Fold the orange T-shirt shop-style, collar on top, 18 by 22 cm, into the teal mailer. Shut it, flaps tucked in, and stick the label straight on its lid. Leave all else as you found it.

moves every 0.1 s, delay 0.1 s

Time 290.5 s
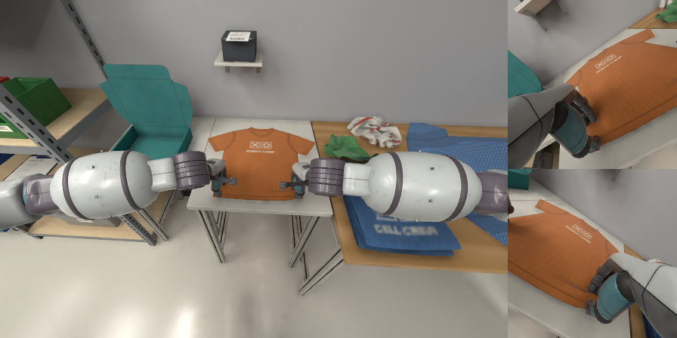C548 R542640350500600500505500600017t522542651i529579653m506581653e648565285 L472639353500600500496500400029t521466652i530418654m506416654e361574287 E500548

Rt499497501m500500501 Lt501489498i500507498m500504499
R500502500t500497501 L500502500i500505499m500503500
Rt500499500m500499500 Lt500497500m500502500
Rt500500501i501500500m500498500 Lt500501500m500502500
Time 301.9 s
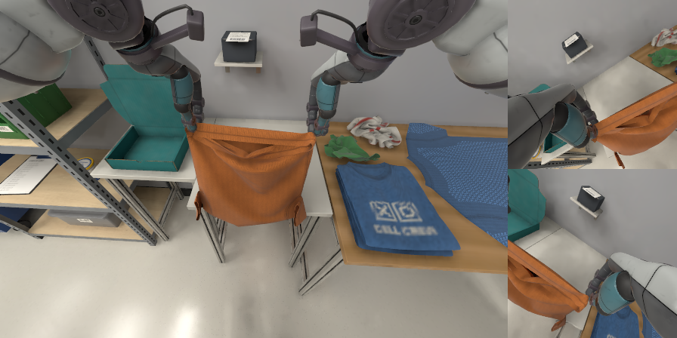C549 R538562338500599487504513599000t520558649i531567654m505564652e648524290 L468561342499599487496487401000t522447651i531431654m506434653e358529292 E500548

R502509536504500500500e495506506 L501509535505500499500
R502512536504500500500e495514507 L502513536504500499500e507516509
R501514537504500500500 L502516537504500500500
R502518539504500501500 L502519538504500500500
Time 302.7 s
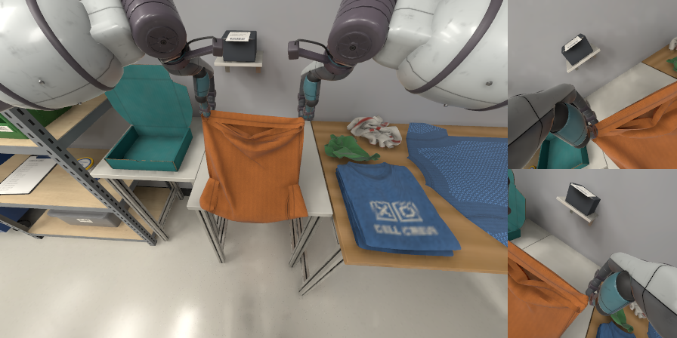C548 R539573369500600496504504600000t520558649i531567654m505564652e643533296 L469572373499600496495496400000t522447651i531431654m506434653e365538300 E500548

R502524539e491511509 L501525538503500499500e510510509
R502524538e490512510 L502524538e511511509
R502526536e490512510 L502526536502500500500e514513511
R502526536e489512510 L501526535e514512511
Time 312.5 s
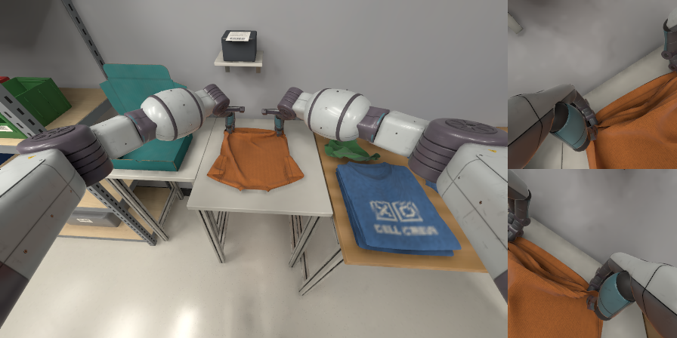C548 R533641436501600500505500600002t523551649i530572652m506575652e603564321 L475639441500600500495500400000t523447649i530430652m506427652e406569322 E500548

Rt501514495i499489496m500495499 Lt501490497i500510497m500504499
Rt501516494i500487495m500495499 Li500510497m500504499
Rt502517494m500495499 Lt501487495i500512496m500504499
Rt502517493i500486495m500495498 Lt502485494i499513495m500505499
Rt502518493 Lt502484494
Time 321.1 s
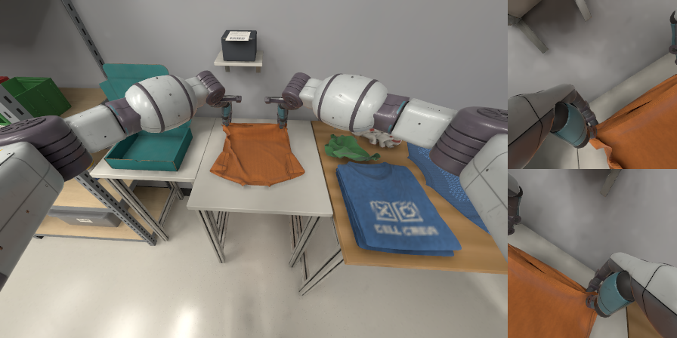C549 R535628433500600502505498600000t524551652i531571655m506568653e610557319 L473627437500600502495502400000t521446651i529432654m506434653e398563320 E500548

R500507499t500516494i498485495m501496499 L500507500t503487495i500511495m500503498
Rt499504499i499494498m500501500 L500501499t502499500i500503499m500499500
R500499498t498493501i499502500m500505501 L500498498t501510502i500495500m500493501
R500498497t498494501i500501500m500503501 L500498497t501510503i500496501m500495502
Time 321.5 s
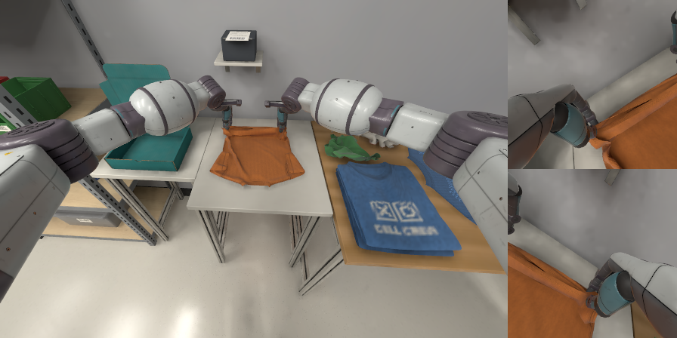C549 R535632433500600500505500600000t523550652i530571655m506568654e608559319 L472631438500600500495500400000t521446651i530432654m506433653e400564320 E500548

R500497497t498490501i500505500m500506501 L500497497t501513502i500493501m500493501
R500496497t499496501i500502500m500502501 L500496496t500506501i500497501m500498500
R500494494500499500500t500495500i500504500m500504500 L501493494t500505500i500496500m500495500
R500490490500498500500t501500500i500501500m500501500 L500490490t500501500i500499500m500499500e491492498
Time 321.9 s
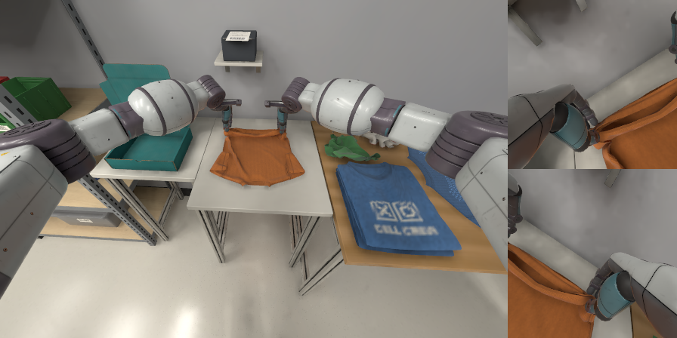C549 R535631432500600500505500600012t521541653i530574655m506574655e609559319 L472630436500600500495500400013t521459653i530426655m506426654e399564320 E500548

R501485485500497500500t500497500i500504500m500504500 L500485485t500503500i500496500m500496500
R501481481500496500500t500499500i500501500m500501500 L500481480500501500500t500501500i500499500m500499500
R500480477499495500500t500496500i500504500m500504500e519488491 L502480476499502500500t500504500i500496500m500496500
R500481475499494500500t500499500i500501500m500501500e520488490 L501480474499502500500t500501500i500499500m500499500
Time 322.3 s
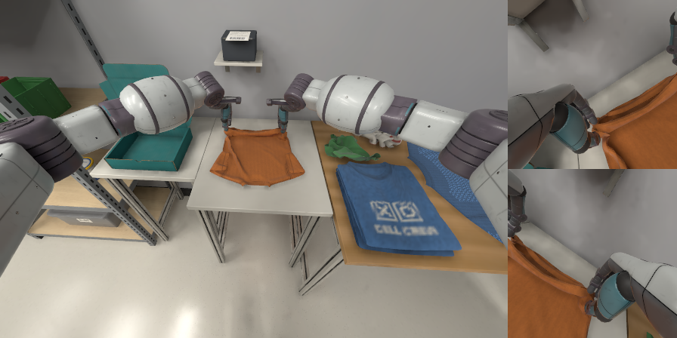C549 R535625426500600501501499600017t521539653i530577655m506577655e615557316 L473624430500600501495501400018t521461653i530423655m506423654e393561318 E500548

R500485474499494500500t500496500i500504500m500504500e519492489 L501485473t500504500i500496500m500496500
R500491473499493500500t500499500i500501500m500501500e519495488 L501490473499502500500t500501500i500499500m500499500
R500496472499492500500t500496500i500504500m500504500e519496487 L502496472t500504500i500496500m500496500
R500500471499491500500t500499500i500501500m500501500e519499486 L502500469499502500500t500501500i500499500m500499500
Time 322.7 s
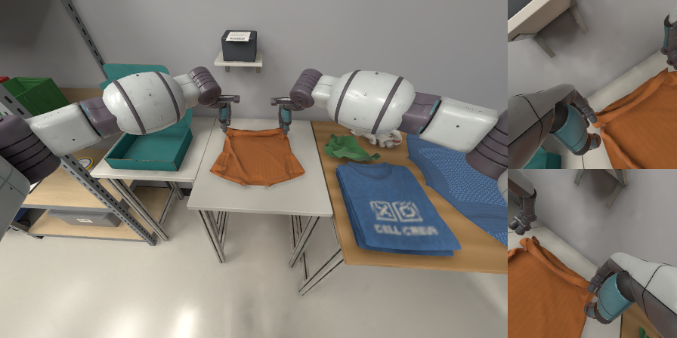C548 R535619416501600501492499600024t521536653i530580655m506580655e623553312 L473618420500600501492501400024t521464653i530420655m506419654e385559314 E500548

R500503467499489500500t500496500i500504500m500504500e521500484 L501502465499502500500t500504500i500496500m500496500
R500504463499487500500t500499500i500501500m500501500e523499482 L502503462499502500500t500501500i500499500m500499500
R500504461500485501500t500496500i500504500m500504500e524499480 L503505459499502500500t500504500i500496500m500496500
R500504460500484501500t501499500i500501500m500501500e523499479 L503504457500502500500t500501500i500499500m500499500
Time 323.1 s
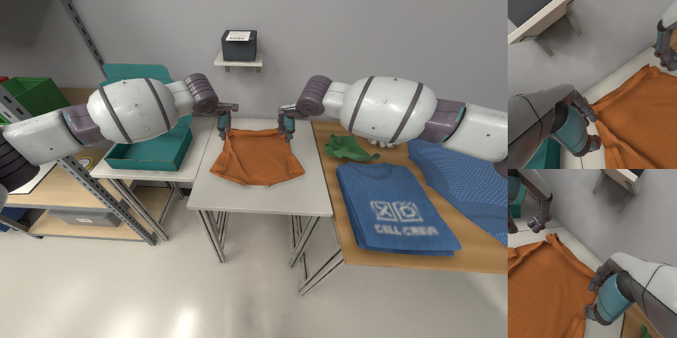C549 R535619402501600500477500597030t521533653i530583655m506583655e632552305 L474618405500600500490500401030t521467653i530416655m506416654e378559308 E500548

R500506459499484500500t501496500i500504500m500504500e522499479 L503506456499503500500t500505500i500496500m500496500
R499505460499484500500t500499500i500501500m500501500e520499480 L503506458t500501500i500499500m500499500
R499506462499484500500t500496500i500503500m500504500e517500482 L503506461499502500500t500504500i500496500m500496500
R500506465499485501500t500499500i500501500m500501500e516498483 L503505464499502500500t501501500i500499500m500499500
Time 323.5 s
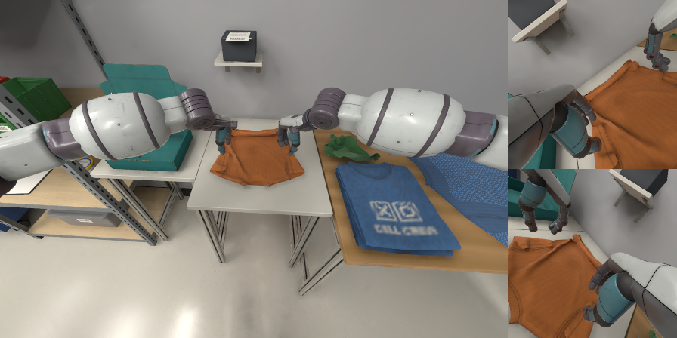C548 R535621386501600501455499589036t521530653i530586655m506586655e641552297 L475620388500600501486501401037t521471653i530413655m506413654e370560302 E500548

R500505470499487501500t500496500i500504500m500504500 L502505468499502500500t501504500i500496500m500496500
R500504475499489500500t500499500i500501500m500500499 L502504473499502500500t500501500i500499500m500499500
R499503482499492500500t500496500i500504500m500503500 L501502481t500504500i500496500m500496500
R499502489499495500500t500495500i500504500m500504500 L501502488t500504500i500497500m500497500
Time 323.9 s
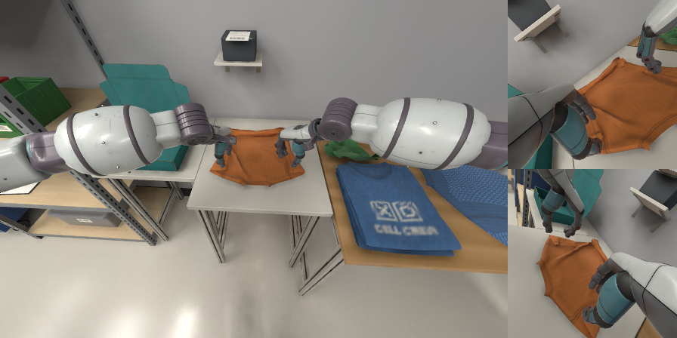C548 R535623373501600501439499579041t521527653i530589655m506589655e647552290 L476622374500600501484501401042t521473653i530410655m506410654e366562297 E500548

R500502495 Lm500497500
R501501499499499500500 L500501499
hold
hold
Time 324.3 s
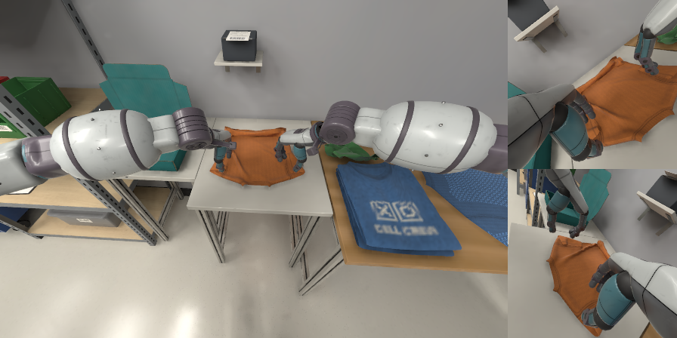C548 R535623369500600501435500576050t521523653i530593655m506593655e648552289 L476622371500600500483500401049t521477653i530407655m506407655e365562296 E500548

R498503499500501501500t500501500i500499500m500499500 L502503500501502500500t500499500i500501500m500501500
R495507499501502501500t500502500i500498500m500498500 L503508501502503500500i500502500m500502500e500500500
R492513498502503502500 L505513501502504500500
R491515498503504502500t500502500i500498500m500498500 L506516503503505499500t500498500i500502500
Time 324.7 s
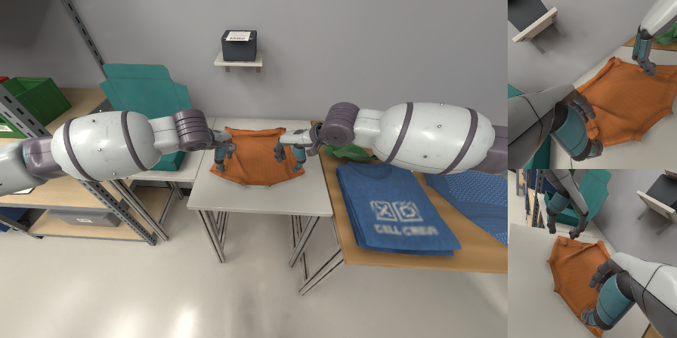C548 R534625369500600501436499577048t521524653i530592655m506592655e648553289 L476623371500600501481501402048t521476653i530408655m506408655e365562296 E500548

R492517498502504502500t500503500i500498500 L506517502503505499500t500497500i500502500
R494515499502503501500t500501500i500499500 L504516501502504499500t500493499i500504499m500502499
R496513499 L502513500t500499500i500500499m500501500
R499512499 L501513500t500501500i500499500
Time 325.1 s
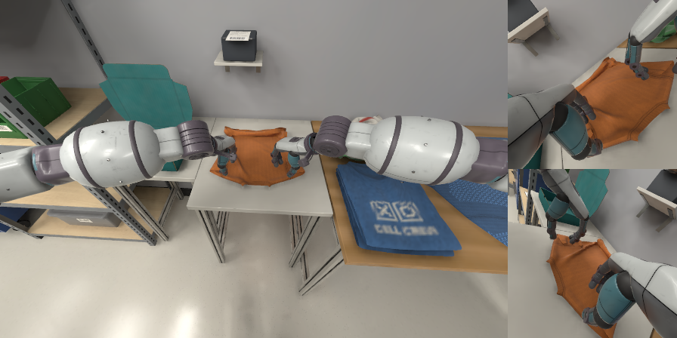C549 R531631369497600504440496580044t521526653i530590655m506590655e646558289 L479630372501600505475505403042t522473653i530411655m506409654e366566295 E500548

R500512500e499503500 L500511501
R500512500e500501500 L500511500t500502500
R500510501 L500511500
R500510500 L500511499
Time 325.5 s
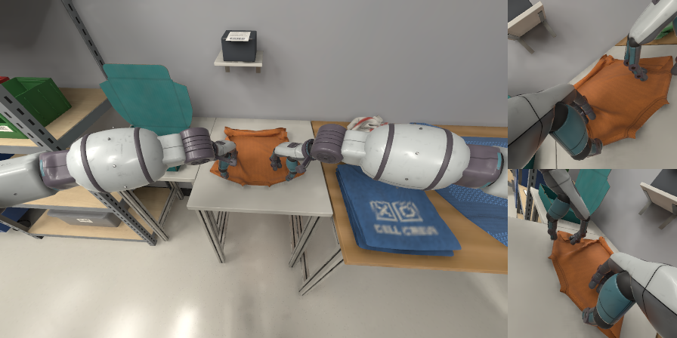C548 R530636369497600504441495580044t521526653i530590655m506590655e645560290 L479635372502600505475505403043t521474653i530410655m506410654e366568295 E500548

R500509500 L500509500
R500508500 L500507500
R501505500 L500505500
R500503500 L499504500
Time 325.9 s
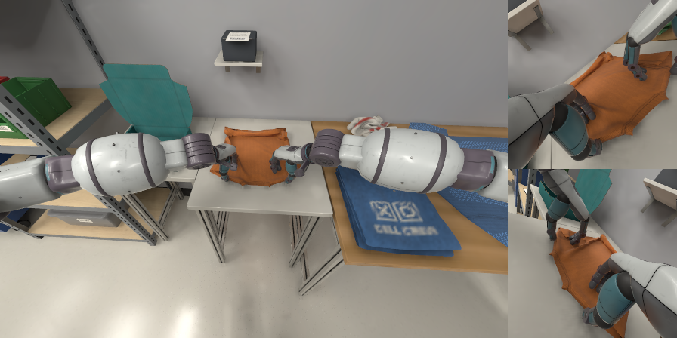C548 R530640369497600504441495580044t521526653i530590655m506590655e645562290 L479639372502600505474505403044t521474653i530410655m506410654e367570295 E500548

R500503500
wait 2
Rt500501500i500499500m500499500
Rt501505499i500496499m500498499 Lt500495500i500503500m500502500
Rt501508499i500494499m500497499 Lt501491499i500506499m500503499
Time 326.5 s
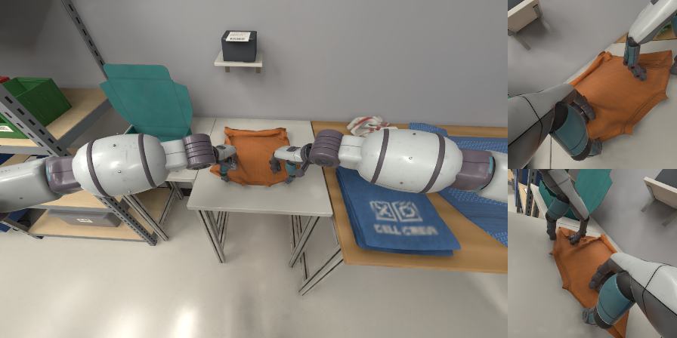C548 R530640369498600504441495580043t521526653i530590655m506590655e645562290 L479639372502600505474505403043t521474653i530410655m506410654e367571295 E500548

Rt501509499i500495499 Lt501488498i500508499m500504499
Rt501511498i500494499m500496499 Lt501484497i500510498m500506499
Ri500495499 L500502501t500490498i500507499
Rt501512497i500492498m500495499 L500501501t500490498i500507498m500506499
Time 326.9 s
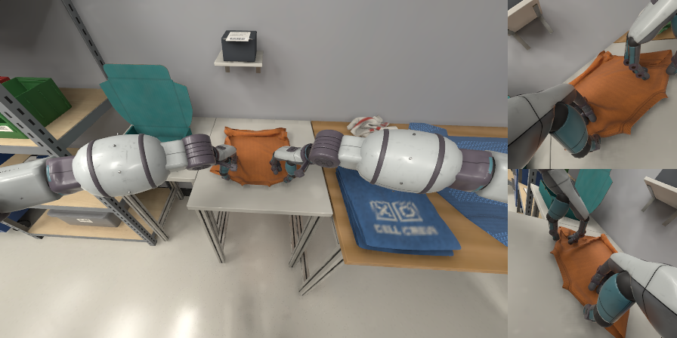C548 R530640369498600504441495580030t522535652i530583653m506587653e645562290 L479639372502600505474505403025t522462651i530419653m506414654e367571295 E500548

R499501501m500495500 L500500501t500496500i500504500
R499500501t501512497i500491498m500494499 L500500501i500503500m500503500
R499500502m500495499 L501500502t500500501m500502501
R499500502t500508498i500494499m500495499 L501500503t500499500i500502500m500503500
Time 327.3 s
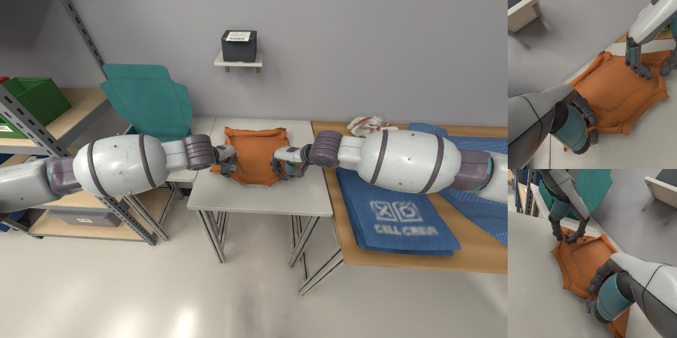C548 R530641369497600504441495580010t523547649i530575651m506581653e645562290 L479640372502600505475505403011t522454650i530425653m506420653e367571294 E500548

R498500502t500503500i500497500 L501500503t500500501i500501500
R498500502t500502500i500497500m500497500 Lt500498500i500502500m500503500
R498500502m500497500 L501500502
R499500502t500503500i500497500 L501500503t500493498i500505499m500504500
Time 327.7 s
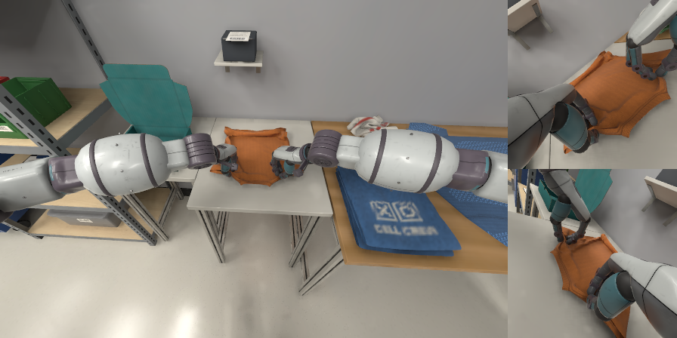C548 R529641370497600504441495580000t523553648i530570651m506576652e644562291 L479640373502600505475505403009t522454651i530427653m506423653e367571295 E500548

R499500503t500502500m500498500 L501500503
R498500503t500506499i500495499m500497500 L501501503t501489497i500507498m500505499e501497503
R498500502m500497500 L500501503i500507498
R498500502t501510496i499491497m500495499 L500500503t501485494i500511496m500505498
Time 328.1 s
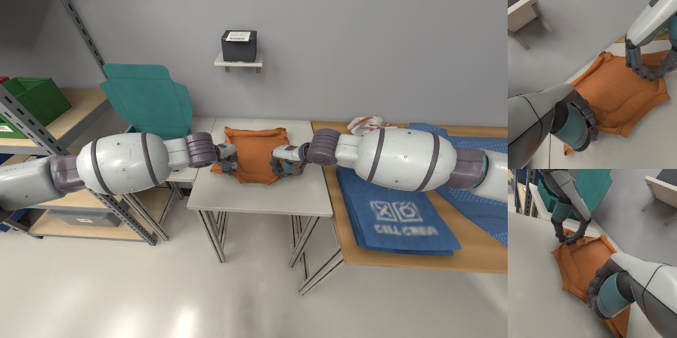C548 R529641371497600504441495580000t523553649i530569652m506572652e643562291 L480640374502600505475505403001t523450650i530430652m506427653e368570296 E500548

R499500502t501509497 Lt501486495i499511497m500505499
R499500502t502512495i499489496m500496499 L501500502t502483494i499513496m500505499
Rt502513495i500489496 L501500502t502483493i499514495m500504499
R499500501t503513495i500488496m500497500 Lt502481492i500515494m500505498
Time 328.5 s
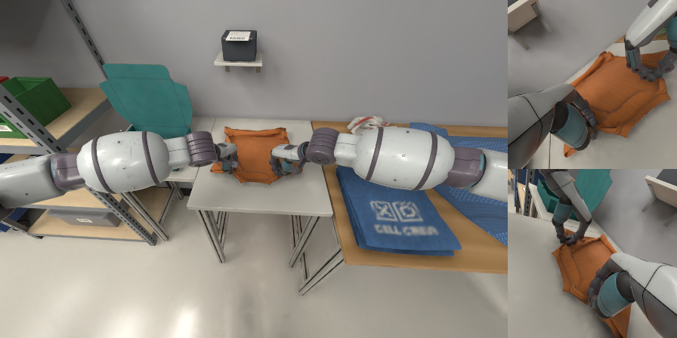C548 R528640372497600504441495580000t521555649i529568652m506568651e643562292 L480639375502600505475505403000t522449650i529430653m506432652e368570296 E500548

Rt503514495 L500501501i500516494
Ri499487495m501497499 L500501501
Rt503515494i499486495m501497499 Lt502481492
Rm500496499
Ri500485494 Lt502480492m501503499
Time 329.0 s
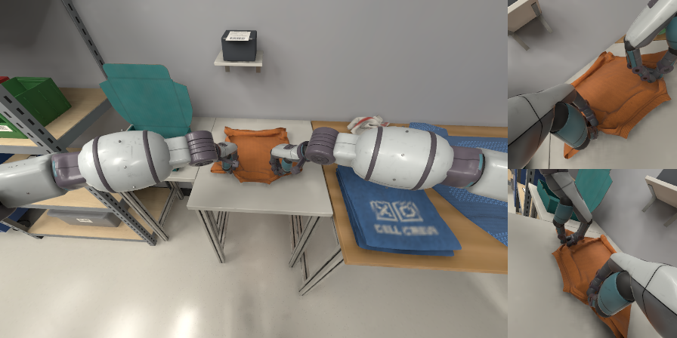C548 R528640372497600504441495580000t521556649i529568653m506566652e643563292 L480639376502600505475505403000t522449651i531430653m506434651e368570297 E500548

Rt503516494i500485494
Rt503516493m500497499 Li499516494
Ri499484494 Lm500504499
Rt504517493m501497499 Lt502480492i498517494
hold
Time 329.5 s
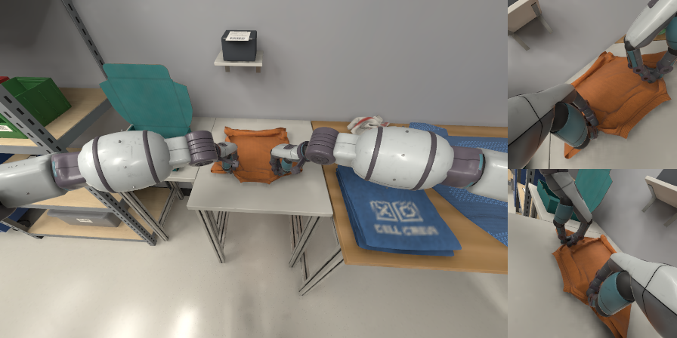C548 R528640372497600504441495580000t521556650i529567654m506564652e643563292 L480639376502600505475505403000t523448651i531430654m506434652e368570297 E500548

Ri500483493m500497499 Lt502479491i499517493m500504498
Rt504518492m500496498 Lt503478491i500518493m500504498
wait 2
R500499500m500497499 L500499500
R500496500 L500496500
R500492501 L500492501m501505498
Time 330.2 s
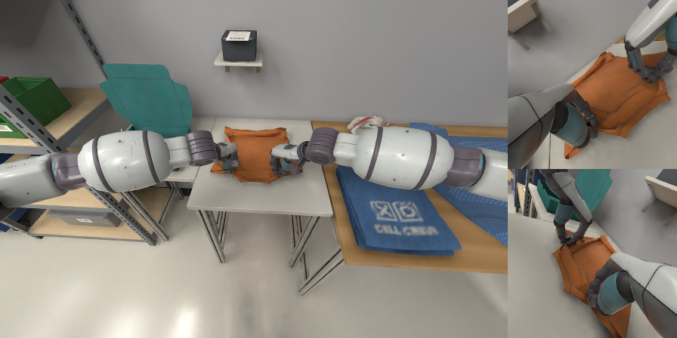C548 R528640372497600504441495580000t521556650i529567654m506563651e643562292 L480639376502600505475505403000t522448651i530431654m506435652e368570297 E500548

R500488501 L500489501
R500485500 L500485500
R501482500e502489500 L500483499t503478491
R501478501e503487500 L499478500
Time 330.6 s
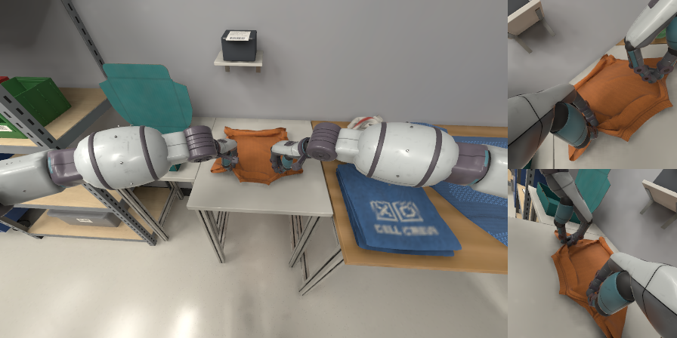C549 R528636372497600504441495580000t521556650i530567654m506562651e643561292 L480635376502600505475505403000t522448651i530431654m506435652e368568297 E500548

R502474502e503486500 L499474501
R502473501e503488500 L499472501
R502470502e504485500 L499471502t503477490i499519492
R502471501t503518492e503485500 L498471502
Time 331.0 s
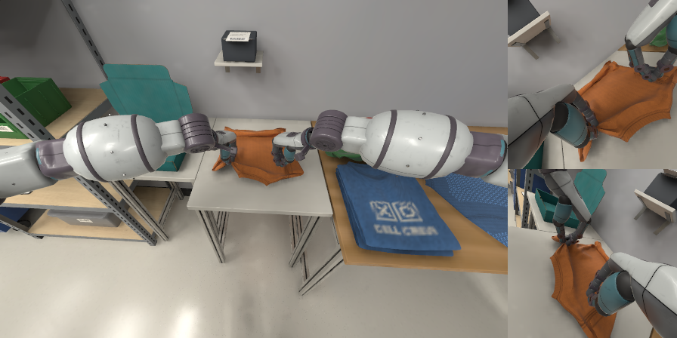C548 R529626373497600505441495580000t521556650i530567654m506562651e645556292 L480625376502600505475505403000t522448652i530431655m506435652e367564297 E500548

R502472501t502512495i500488495m501500500e502486500 L498472501
R502475501t501504498i500493498m500502501e503488499 L498473501
R502479501t500497500i501498499m499504502 L499479501
R502483502t499493501i500501500m499505502 L499484502
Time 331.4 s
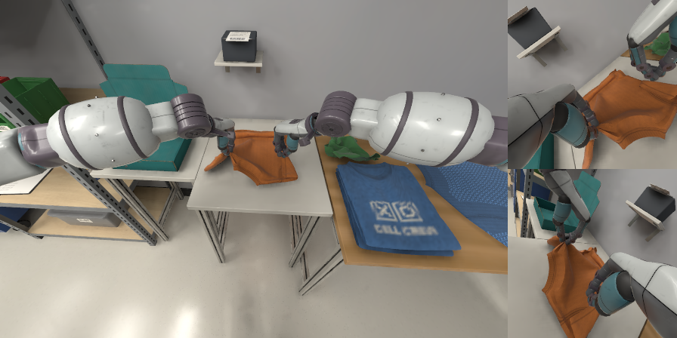C548 R530615373497600505441495580000t521556650i530567654m506563652e646550292 L479613377502600505474505403000t522448652i531431655m506435652e366558298 E500548

R501489501 L500490501
L500495500
Rt500493502i500502501m500500501
R500500500t501498502i500498501m500497501
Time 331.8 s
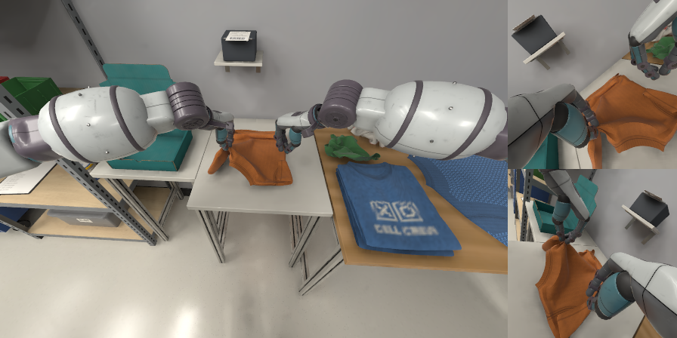C548 R530609373497600504441495580000t520549651i530568654m505568654e646548291 L478608377502600505474505403000t522448652i531431655m506435652e366556298 E500548

hold
Rt501502501i500496500
Rt500504500
Rt500504500
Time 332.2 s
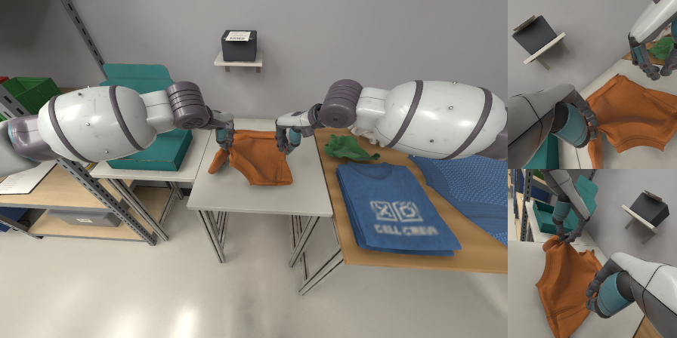C548 R530609373497600504441495580000t521547653i530566655m505565655e646548292 L478608377502600505474505403000t522448652i531431655m506435652e366556298 E500548

Rt501509497i499493497m501496498
Rt502512496i499490496m501495498
R499502500500501500500t501506497i499495497m501499498 L500501500
R497504499500502500500t501500499i500501499m500503500 L500502500
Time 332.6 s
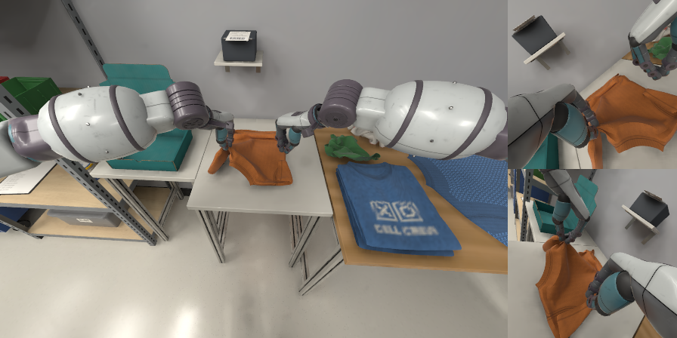C548 R530609373497600504441495580000t521551652i530564654m506562654e646548292 L478608377502600505474505403000t522448652i531431655m506435652e366556298 E500548

R495506497500503500500t500493501i500508501m500509501 L500504500
R493508497500503500500t500495501i500505501m500506501 L499505500
R492512496499504500500t500493501i500506501m500507501 L499506500e500499500
R491514495499505500500t500497500i500502500m500503500 L499507500
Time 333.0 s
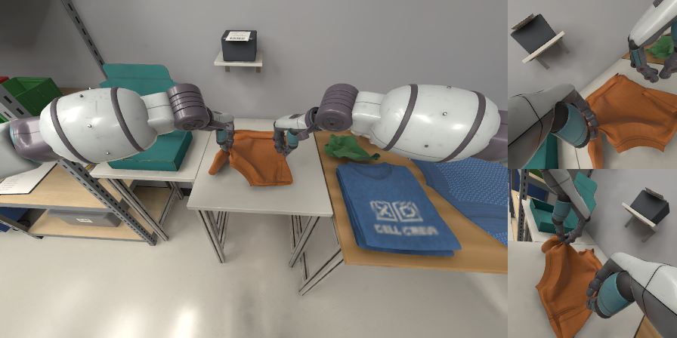C548 R528612372498600504444495582002t521547653i530570655m506569654e645549293 L478610377502600505474505403000t522448652i531431655m506435652e366557298 E500548

R489516494499506499500t501495500i500505499m500505500 L500508499
R488516494499506499500t501499500i500501499m500502500 L499508499
R488518494499506499500t500496500i500504500m500504500e491509508 L499509499
R489518494500506500500e491509507 L499509499
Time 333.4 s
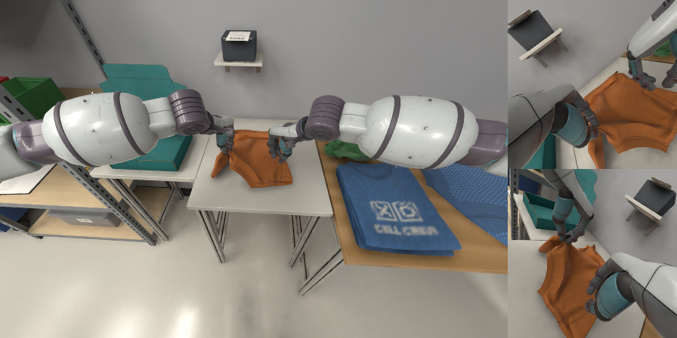C548 R524618370499600503450497587011t521542653i530574654m506574654e642554295 L478613377501600505474505403000t522448652i531431655m506435652e365557298 E500548

R489518494500506500500t500494500i500506500m500505500 L500509499
R490518494499505500500t500498500i500502500m500502500 L500508500
R491517496499505499500t500496500i500504500m500504500 L499508500
R493516497500504499500t500498500 L499507499
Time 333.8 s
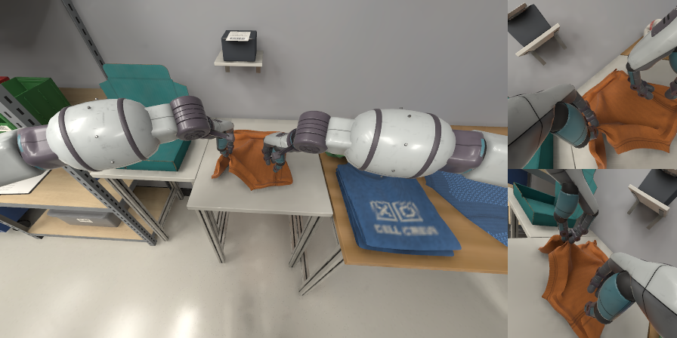C548 R520625368499600502458498591020t521537653i530578654m506578654e638558298 L478616376501600505474505403000t522448652i531431655m506435652e365559297 E500548

R495515497500503500500t500495500i500505500m500505500 L499507499
R496513498t500492500i500508500m500507500 L500505499
R498512499500501500500t500490500i500510500m500510500 L500504500
R500512500 L500502500
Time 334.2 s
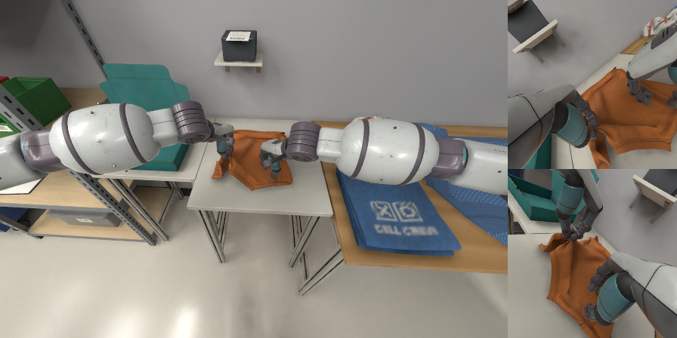C548 R517631367499600502462498592031t521533653i530584654m506584654e636563299 L478619376502600505474505403000t522448652i531431655m506435652e365561297 E500548

R500511500e499502500
R500511500
R500510500
R501511500
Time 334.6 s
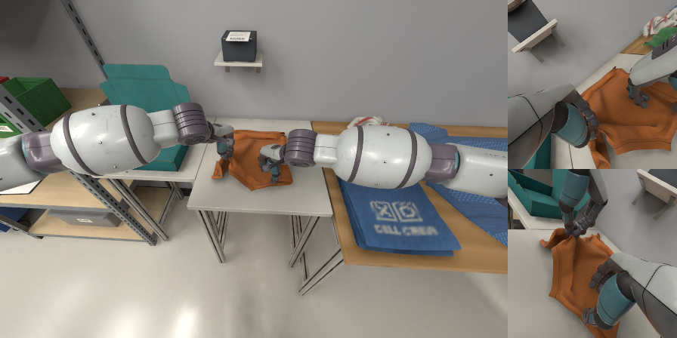C549 R517636367499600502462498593045t521526653i530591654m506591654e635564300 L478620376502600505475505403000t522448652i531431655m506435652e365561297 E500548

R500509500
R500507500
R500505500
R500503500 L500500500
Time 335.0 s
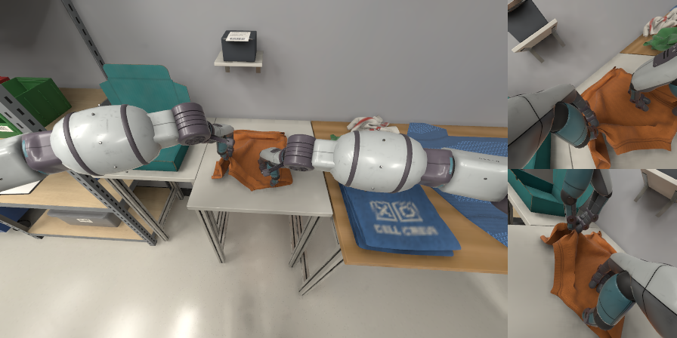C549 R517640367499600502462498593045t521525653i530591654m506591654e634567299 L478620376502600505474505403000t522448652i531431655m506435652e365561297 E500548

hold
Rt501499501
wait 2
R500504500t501501500i500499500m500499500
Rt501504499i500498500
